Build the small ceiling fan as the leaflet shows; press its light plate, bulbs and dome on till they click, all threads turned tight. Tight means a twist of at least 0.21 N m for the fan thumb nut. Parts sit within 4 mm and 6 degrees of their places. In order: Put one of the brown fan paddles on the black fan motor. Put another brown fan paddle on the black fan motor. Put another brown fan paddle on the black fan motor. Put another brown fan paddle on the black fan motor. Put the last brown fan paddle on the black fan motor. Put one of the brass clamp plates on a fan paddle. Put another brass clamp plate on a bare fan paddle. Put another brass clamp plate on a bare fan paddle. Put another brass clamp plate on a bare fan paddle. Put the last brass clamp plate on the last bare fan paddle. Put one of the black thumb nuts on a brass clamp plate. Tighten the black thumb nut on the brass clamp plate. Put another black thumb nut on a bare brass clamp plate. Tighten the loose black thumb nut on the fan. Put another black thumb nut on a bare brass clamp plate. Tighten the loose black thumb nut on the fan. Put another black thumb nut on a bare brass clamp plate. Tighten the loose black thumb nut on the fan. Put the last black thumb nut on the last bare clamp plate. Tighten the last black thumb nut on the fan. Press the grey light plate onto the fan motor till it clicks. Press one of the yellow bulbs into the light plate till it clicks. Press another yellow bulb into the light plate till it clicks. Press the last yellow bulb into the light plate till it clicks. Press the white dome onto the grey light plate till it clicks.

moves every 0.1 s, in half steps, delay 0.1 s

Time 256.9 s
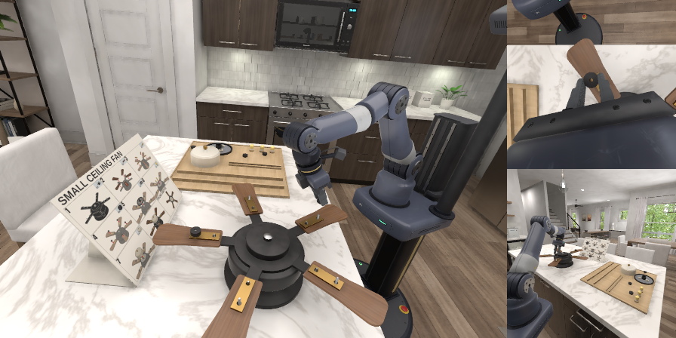C528 R558607407543589514528501404026e603537443

hold
hold
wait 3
R502498505
R501498507
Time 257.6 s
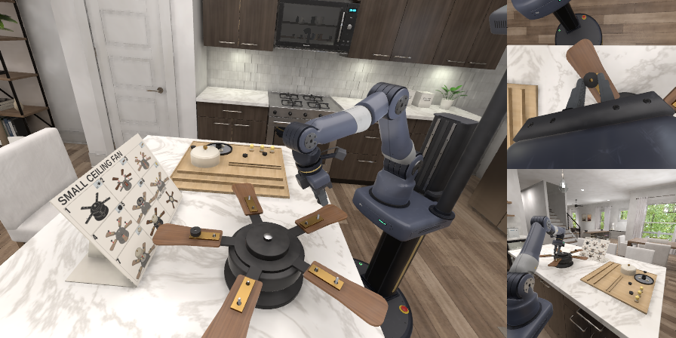C528 R558607407544589514528501404026e603537443

hold
hold
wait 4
R502516496
R501530494498498499500
